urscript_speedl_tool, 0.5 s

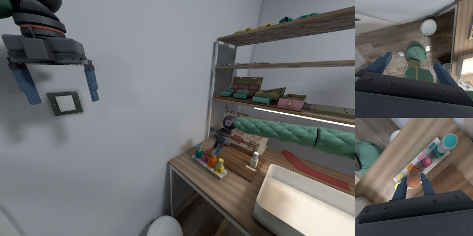R 248 474 644, -33 94 -5, -15 0 99, 35. L -269 55 285, 0 100 0, 96 0 27, 110. Base. Camera 617, 0 35 94, 100 0 0

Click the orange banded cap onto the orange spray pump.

speedl(in_tool([0.009, 0.001, 0.007, 0.01, -0.05, 0.00]), a=5) # right
rq_move(192) # right
speedl(in_tool([-0.001, 0.000, 0.000, 0.00, 0.00, 0.00]), a=5) # left
rq_move(0) # left
set_base([0.000, 0.000, 0.000])
